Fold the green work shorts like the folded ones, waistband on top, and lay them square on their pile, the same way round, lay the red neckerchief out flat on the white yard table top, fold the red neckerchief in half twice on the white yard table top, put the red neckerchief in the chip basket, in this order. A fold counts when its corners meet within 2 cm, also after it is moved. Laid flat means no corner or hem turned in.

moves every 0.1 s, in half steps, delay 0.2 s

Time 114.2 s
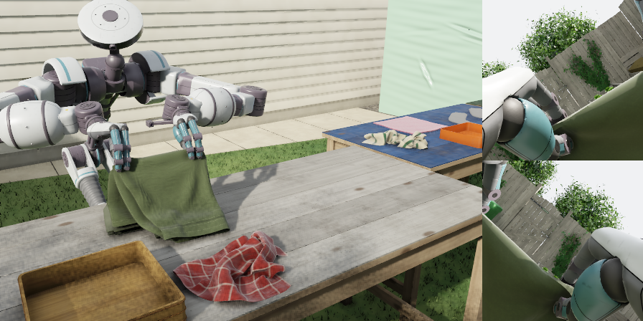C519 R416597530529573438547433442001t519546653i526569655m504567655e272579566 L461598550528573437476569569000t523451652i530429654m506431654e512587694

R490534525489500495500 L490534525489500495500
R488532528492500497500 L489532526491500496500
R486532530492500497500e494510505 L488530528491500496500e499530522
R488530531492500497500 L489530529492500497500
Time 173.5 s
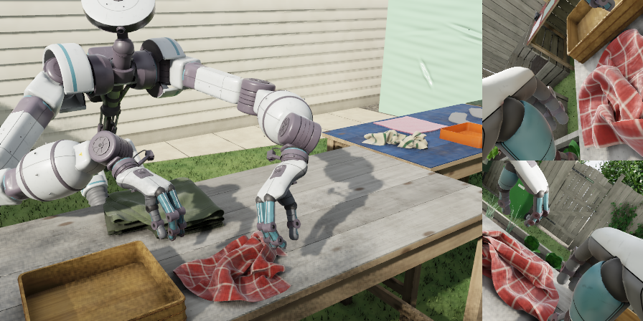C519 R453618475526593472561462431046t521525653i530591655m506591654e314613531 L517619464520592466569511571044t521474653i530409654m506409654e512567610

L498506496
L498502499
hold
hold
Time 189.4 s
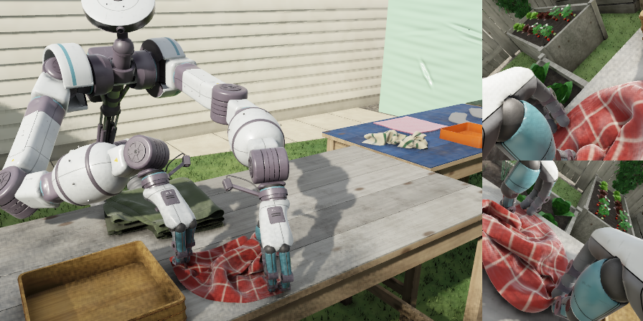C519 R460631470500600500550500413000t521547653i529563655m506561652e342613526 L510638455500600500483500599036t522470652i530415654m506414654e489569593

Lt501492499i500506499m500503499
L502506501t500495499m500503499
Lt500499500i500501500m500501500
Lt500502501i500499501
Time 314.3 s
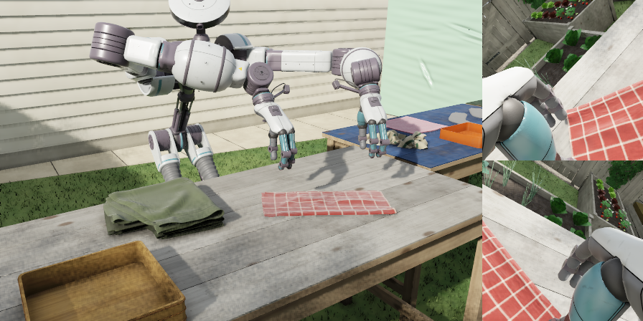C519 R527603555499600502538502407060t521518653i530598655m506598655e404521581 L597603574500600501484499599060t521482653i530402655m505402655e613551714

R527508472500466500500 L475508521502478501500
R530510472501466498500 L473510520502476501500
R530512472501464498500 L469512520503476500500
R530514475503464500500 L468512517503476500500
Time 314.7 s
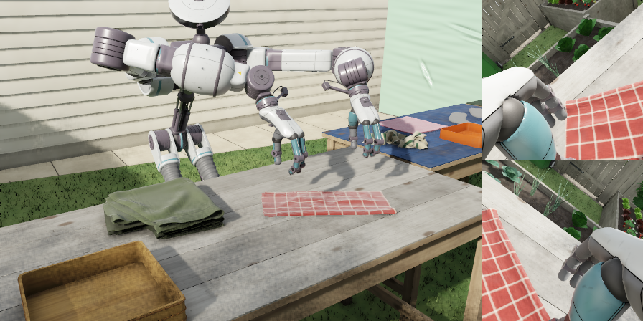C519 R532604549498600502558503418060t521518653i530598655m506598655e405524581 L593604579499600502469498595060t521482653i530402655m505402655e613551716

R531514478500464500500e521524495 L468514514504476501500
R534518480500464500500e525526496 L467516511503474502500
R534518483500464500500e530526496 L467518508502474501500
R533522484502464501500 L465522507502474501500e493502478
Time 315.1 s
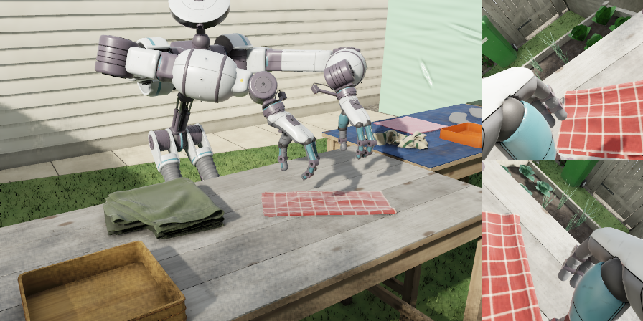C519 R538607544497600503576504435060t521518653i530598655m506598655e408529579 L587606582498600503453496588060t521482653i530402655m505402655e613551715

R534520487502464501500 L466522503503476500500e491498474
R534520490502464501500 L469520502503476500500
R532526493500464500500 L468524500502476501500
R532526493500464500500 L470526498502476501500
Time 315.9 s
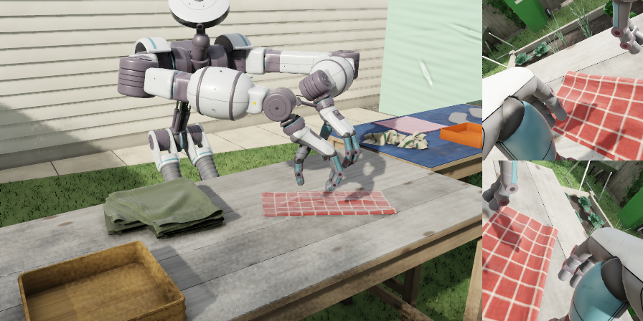C519 R551615539494600502598506480060t521518653i530598655m506598655e423545579 L574615584495600504426494567060t521482653i530402655m505402655e609554705

R523528502499474502500 L479528492502476501500
R522526503500476503500 L480526491502478501500
R518524503499478502500 L483526493503478500500
R518522506500480500500e536518508 L484524491502480501500
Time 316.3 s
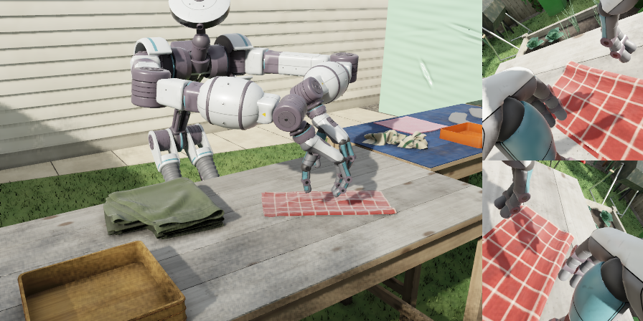C519 R556621539493600500600507500060t521518653i530598655m506598655e431552580 L569620582493600503416493553060t521482653i530402655m505402655e606556697

R515524506500482500500 L484522491502480501500
R515520506500484500500 L485522490500482500500
R511522505499484502500 L489520492500484500500
R509518504499486502500 L490520493500488500500
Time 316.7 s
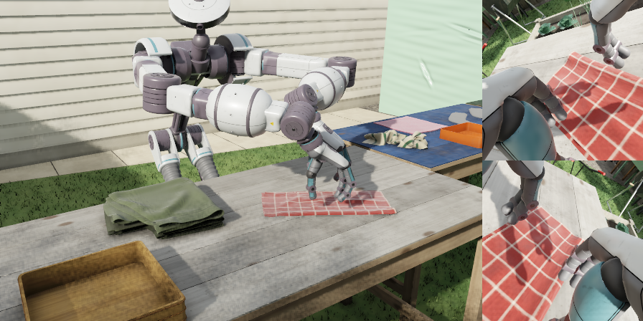C519 R560626540493600499599508515060t521518653i530598655m506598655e439557582 L565625581492600503409491540060t521482653i530402655m505402655e603559691

R506512502 L495510497500492500500
hold
R500500500500500500500
hold
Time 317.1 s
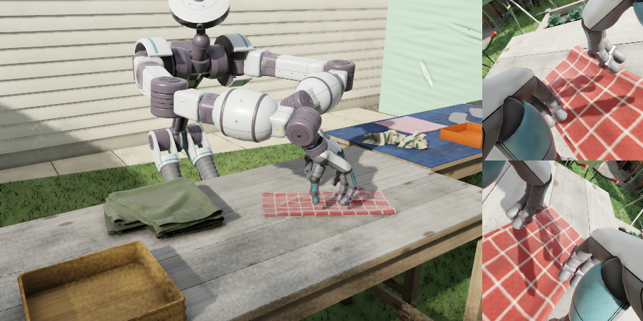C519 R562629541492600498597508524060t521518653i530598655m506598655e443560584 L563629579492600503405491531060t521482653i530402655m505402655e600562687

hold
R502500501
hold
R500502500 L498506499
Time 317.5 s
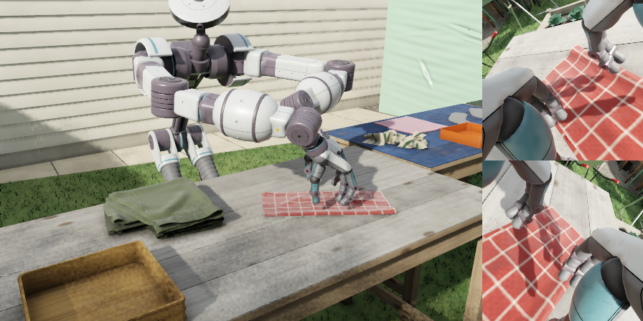C519 R562629541492600498597508524060t521518653i530598655m506598655e443560584 L563629579492600502405491531060t521482653i530402655m505402655e600562687

R501510498 L496512495
R503516500 L495520494
R504520501 L495522494
R503518500 L496522495e493504490
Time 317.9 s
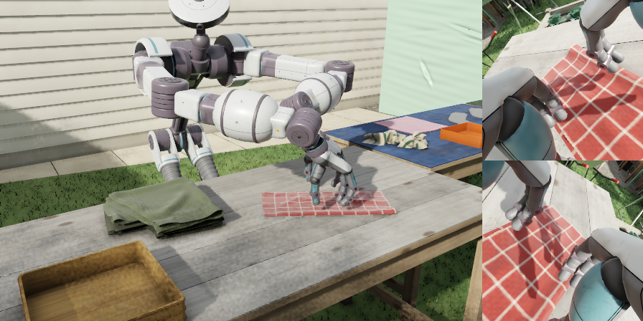C519 R562630541492600498597508524060t521518653i530598655m506598655e444561584 L563630579492600502405491531060t521482653i530402655m505402655e600562687

R503518500 L495520494502498501500
R503512500500498500500 L496514495
R500508500 L497510498500500500500
L501502498
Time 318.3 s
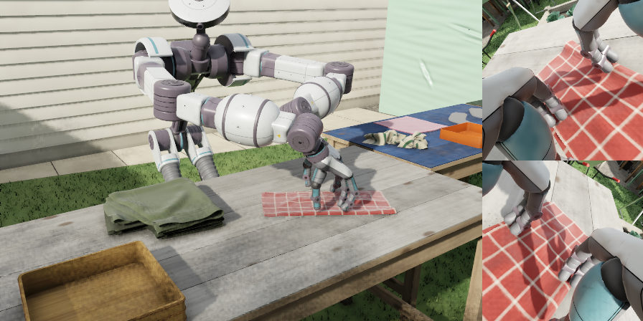C519 R563634541492600498597508524060t521518653i530598655m506598655e445563584 L562634578491600503405491530060t521482653i530402655m505402655e598564685

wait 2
R500500500
R500502500 L500502500
R500506500 L500504500
R500506500 L500506500
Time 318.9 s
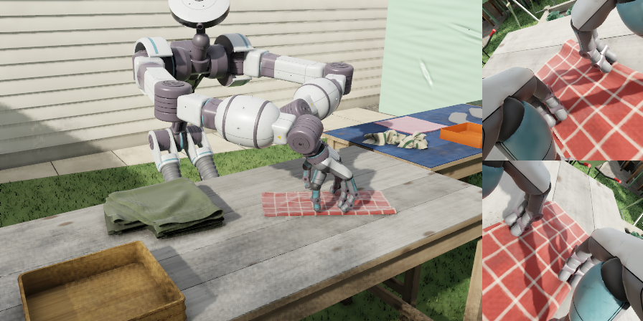C519 R563634541492600498597508524060t521518653i530598655m506598655e446563585 L562635577491600503405491531060t521482653i530402655m505402655e598565685

R500506500 L500506500
R500506500 L497506500
R500508500 L497506500
R500508500 L500506500
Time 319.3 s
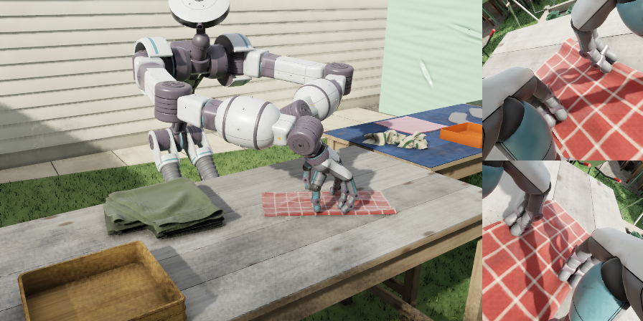C519 R563635541492600498597508524060t521518653i530598655m506598655e446564585 L562636577491600503405491531060t521482653i530402655m505402655e598565685

R500506500 L500506500
R497508500 L500508500
hold
hold
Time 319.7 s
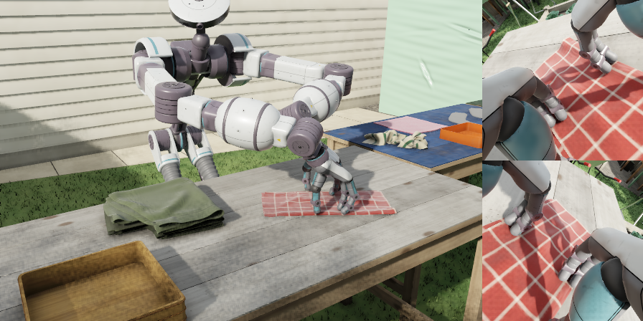C519 R563636541492600498597508524060t521518653i530598655m506598655e446565585 L562637577492600503405491531059t521482653i530402655m505402655e598566685

hold
L500506500502500501500
Lm501499500
hold
Li501499500
hold
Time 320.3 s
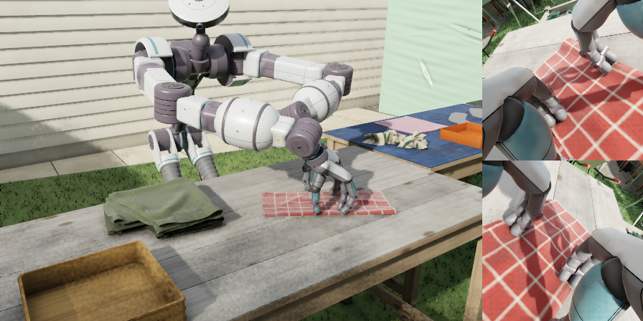C519 R563637541493600498597508524060t521518653i530598655m506598655e445565585 L561637577492600503405492531060t521482653i530402655m506402655e598566685

R500508500498500506500t500505500i500497500m500496500 L500506500502500504500t500496500i500503500m500504500
R500506500497500510500t500508500i500493500m500493500 L501506498504500508500t500493500i500507500m499507500
R502506501496500512500t500511500i500490500m500490500 L502506497505500511500t500490500i500511500m499510500
R502506501496500512500t500511500i500488500m500489500 L502506497504500512500t500489500i500512500m500511500
R502506501497500510500t500510500i500488500m500489500 L501506498503500510500t500490500i500512500m500511500
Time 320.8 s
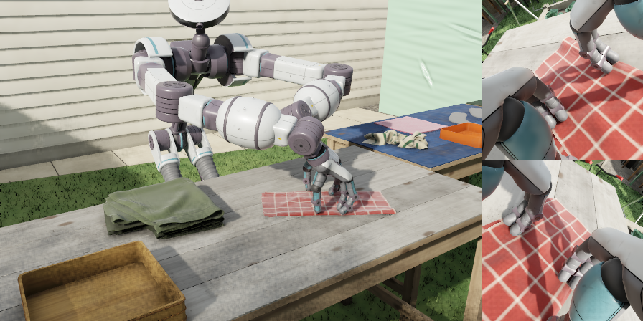C519 R563636541489599497596511524050t521523653i530595655m506593655e447564585 L562637577490599504405489531051t521478653i530405655m506406655e598566685

R498508499499500509500t500509500i500488500m500489500 Lt500490500i500511500m500511500
R498508499t500509500i500490500m500494499 L498506499t500490500i500507500m500505500
Rt500502500i500496500m500495499 L500506497t500497500i500505500m500505500
Rt500502500i500497500m500497500 L500506497t500497500i500504500m500503500
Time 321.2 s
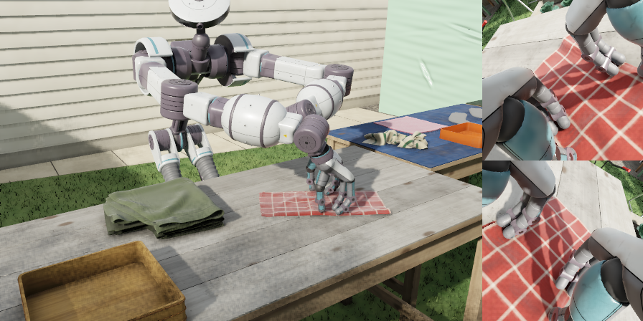C519 R563636542484599496596516524024t522535653i530580654m506580655e450563586 L562637577485599505406484530025t521465653i530420655m506420655e598566685

R500506500m500499500 Lt500498499i500502499m500502499
Rt501510497i500493498m500497499 Lt501489497i500507498m500504498
R499506502t500502500i500500501m500499500 L501506498t500498500i500500501m500501500
R499506502t500504499i500498500m500498500 Lt500496499i500502500m500501500
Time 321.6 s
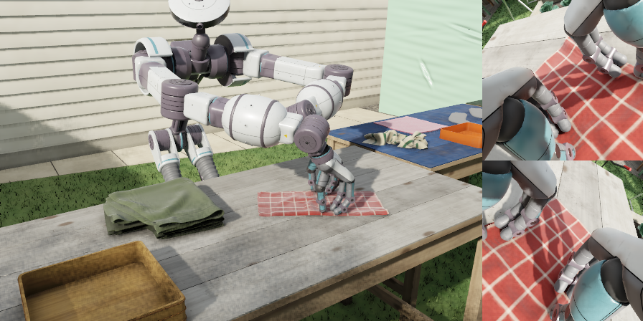C519 R563637542484599496596517524017t522538653i530575654m506576654e450563586 L561637577485599505406484530016t522461653i530424654m506423654e598567685

Rt500509498i500495499m500497499 L500504497t501491497i499505498m500503499
Rt499497501i500502501m500500501 Lt500502500i500499500m500499500
R500506500t499496501i500505501m500502500 L500504497t499505502i500495502m500499501
Ri500508502m500503501 Lt499508503i500493503m500497502
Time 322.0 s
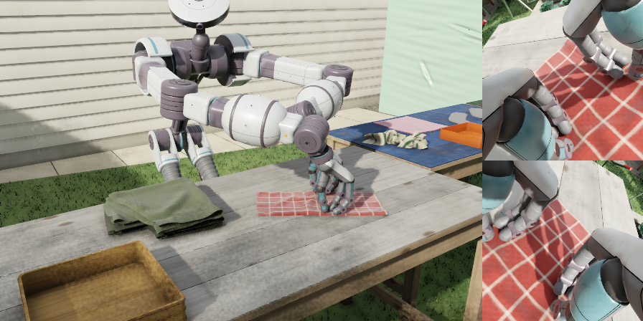C519 R563637542483599496596517524004t522547651i530570653m506573653e450563586 L561638576485599505406484530003t522452651i530430653m506426653e598567685

Ri500508502 Li500492503m500497502
R502506501i500508502m500502501
Ri500508502 Li501493502
Ri500508502
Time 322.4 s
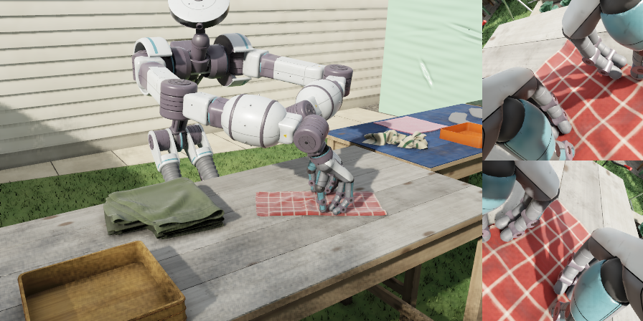C519 R562637542483599496596517524013t521541653i530573654m506575654e450563586 L561637576485599505406484530014t521460653i529427654m506424655e598567685

Ri501508502 Li501493501
R501506498t500497501i501511502m500503501 Lt500501500i500492501m500498500
R501500498t500494500i501515501m500508500 L502500497t500504500i500488501m500494500
R501494498500500500500t500491501i500519501m500509500 L502492497t500508500i500484501m500490500
R500490500500500497500t501489500i500521500m500510499 L501488498500500497500t500510500i500481500m500488500
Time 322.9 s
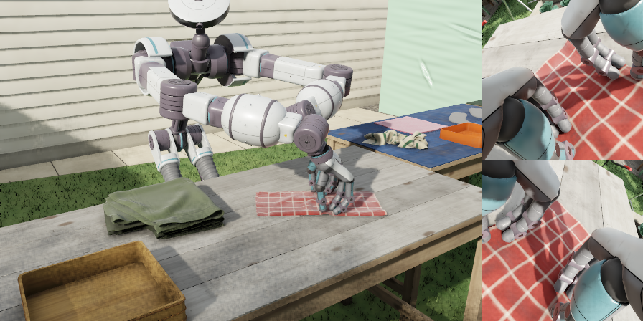C519 R562637542484599496596517524017t521539653i530577654m506578655e450563586 L561637576485599505406484530016t521460653i530424654m506423655e598567685

R496488499502500494500t501490500i500517499m500508500 L497488500499502494500t500511500i500483499m500491500
R490490500503500490500i500509499m500505500 L490492500497504493500i500496499
R483492500504500488500t500497500i500495500 L486494500497504490500i500504500
R480496501504500488500i500490500 L483498500495504489500i500508500
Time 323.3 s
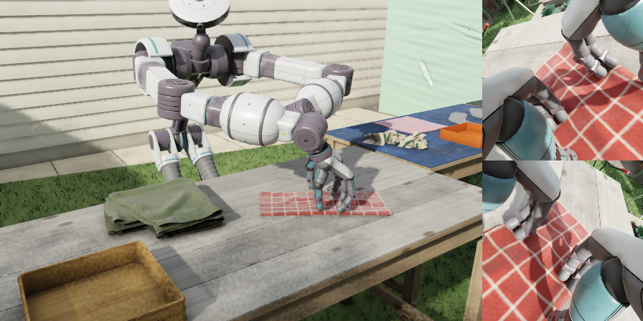C519 R562635542486599497596514524047t522527653i530600654m506589654e448562585 L561635576487599505406486531044t521471653i530402655m506410655e598566684

R480496501504500488500 L484500498495502489500
R484500501503500490500i500495500 L490500500497502490500
R489502502503500490500 L493500500497502490500
R494504501 L497502500
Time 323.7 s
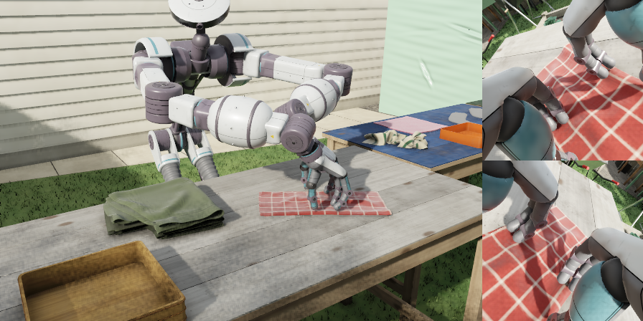C519 R559634543494600499597506524045t521526653i530592654m506590655e439564583 L558635576494600502406494534044t521474653i530410654m506410655e597565683

R497506500e492500497 L497506500500502497500e498494496
R502504501501500498500 L500506500
hold
hold
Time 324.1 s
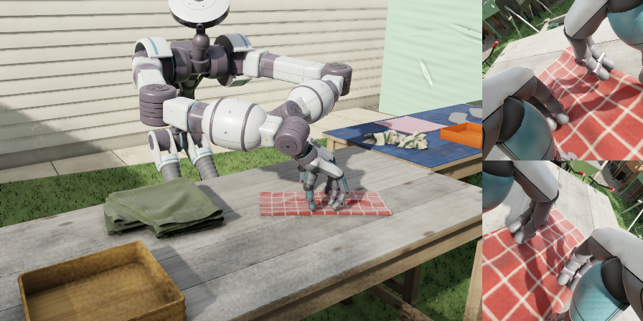C519 R558634543498600499597502524044t521526653i530590654m506590655e435566582 L558635576498600501406498535044t521474653i530410654m506409655e596565682

hold
R504500501 L506500502
R513500502 L512500504498498499500
R518500503 L517502504
R517502504500502500500 L515502503
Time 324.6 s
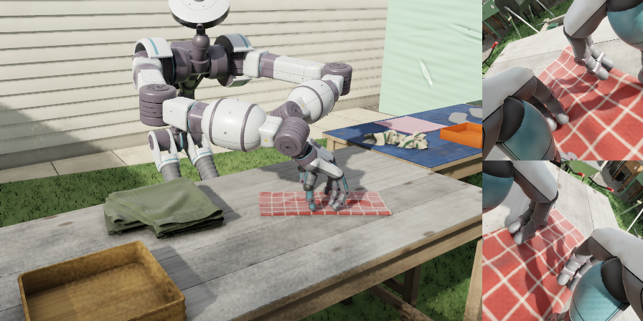C519 R558634543499600500597501524044t521526653i530590654m506590655e435566582 L558635576498600501406498535044t521474653i530410654m506409655e596564682

R510500503 L512500501
hold
hold
hold
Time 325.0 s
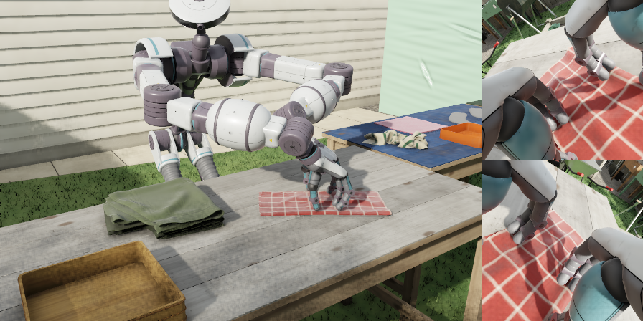C519 R561635544499600500597501523044t521526653i530590654m506590655e437566582 L561636576498600500406498534044t521474653i530410654m506409655e597565684

hold
R500504500 L500502500
R500506500 L500506500
R500508500 L499508502
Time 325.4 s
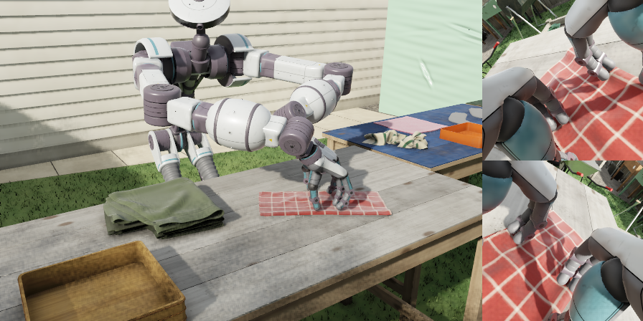C519 R561634543499600500597501523044t521526653i530590654m506590655e437566582 L561636576498600500406498534044t521474653i530410654m506409655e597565684

R500508500 L500508500
R500508500 L500508500
R500508500 L500508500
R500508500 L500508500
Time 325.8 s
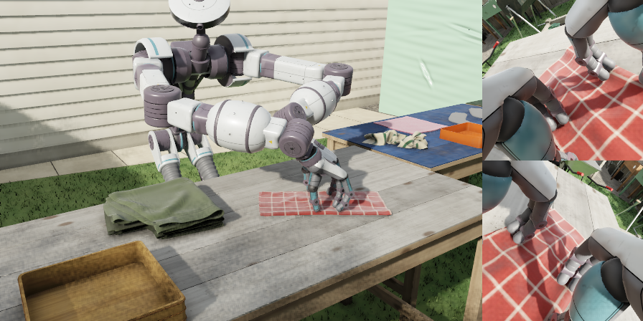C519 R561636543499600500597501523044t521526653i530590654m506590655e438567583 L561637576498600500406498534044t521474653i530410654m506409655e597565684

R498508499 L500506500
R498508499 L500508500
R500510500
R500512500
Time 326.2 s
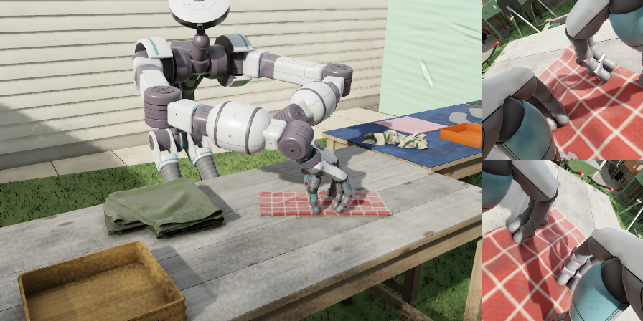C519 R561637543499600500597501523044t521526653i530590654m506590655e438567583 L561638576499600500406499534044t521474653i530410654m506410654e597566684

hold
hold
hold
L498508499501500498500
R498512499500500500500i499501501 L498508499500500497500
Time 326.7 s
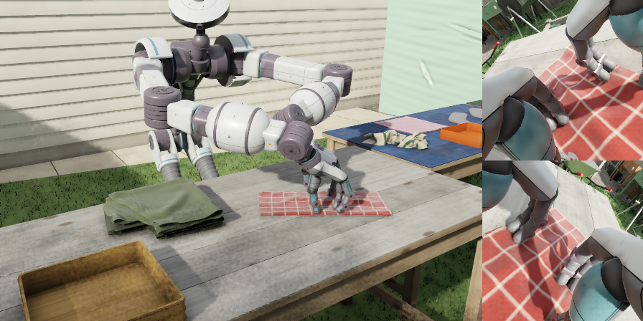C519 R561637543500600500597500523044t521526653i530590654m506590654e438568583 L561638576499600500406499534044t521474653i530410654m506410654e597566684

R498512499501500498500 L500508500500500497500i499499501
hold
hold
Ri500501500 L502510501
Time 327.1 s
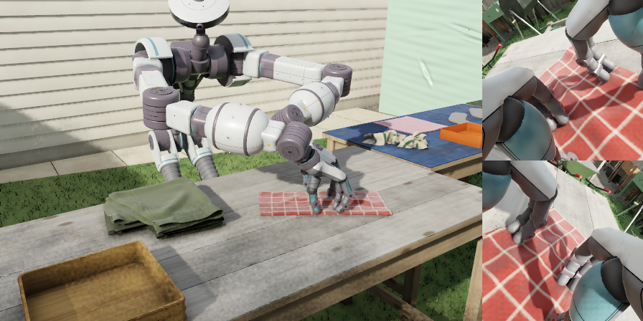C519 R561637544501600500597499523044t521526653i529590655m506590654e437569583 L561638576501600499406501534044t521474653i530410655m506410655e597566683

Li501500500
Li501500499
Ri501502500
Rm500501501 L501510498
Lt500501500
hold
Lt501501500
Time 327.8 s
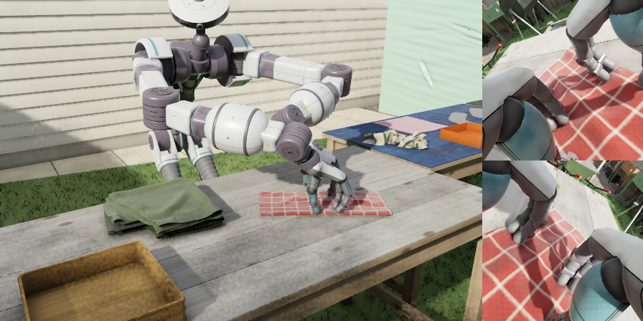C519 R561637543501600500597499523044t521526653i530590655m506590654e437569583 L561638576501600499406501534044t521474653i530410654m506410655e597566683

Rt500502500i500499500m500499500 Lt501499500m500502500
Rt500505500i500495500m500495500 Lt500495500i500504500m500505500
R498510499500500500500t500509500i500492500m500491500 Lt500491500i500507500m500509500
Rt500511500i500489500m500489500 Lt500488500i500510500m500511500
Rt500512500i500488500m500488500 L503510500502500501500t501488500i500511500m500511500
Rt500510500i500495500m500495500 Lt501489500i500510500m500505500
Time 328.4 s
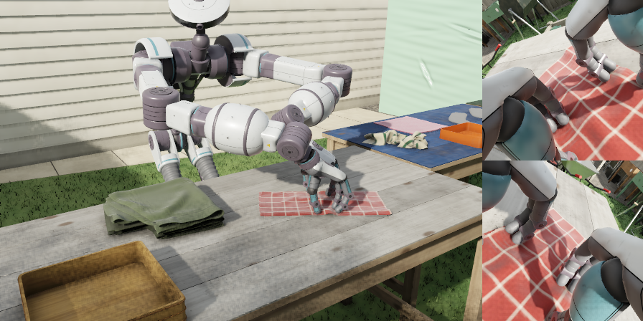C519 R561637544501600500597499523037t521529653i530586655m506586654e436569583 L561638576501600500406501534038t521472653i530413654m506414654e597566683

Rt500505500i500495500m500496500 Lt501495499i500504500m500505500
Rt500502499i500498500m500499500 Lm500501500
R503512500t501512496i500491497m500495498 Lt501488496i499506498m500505498
Rt502523493i499486495m500492497 L503510500502500501500t502478493i499512496m500507497
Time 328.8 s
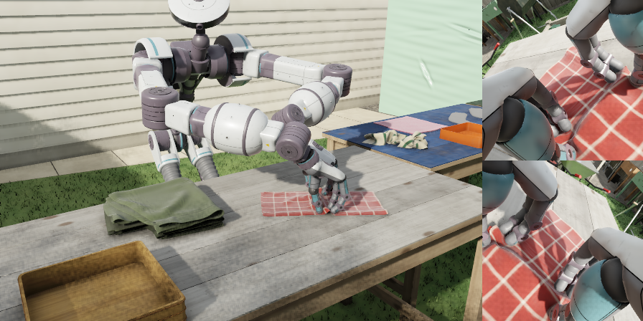C519 R561637543501600500597499523019t521537654i530577655m506576655e436569582 L560638576500600500406500535019t521463654i530424654m506423655e597566683

Rt502522493i499486495m500492497 Lt503471490i499517494m500509497
Rt502515495 Lt502479492
R500508497499500502500t501507498i500492498m500498500 L500506503t501485495i500511496
Rt501505499i500494499 Lt501488496i500510497
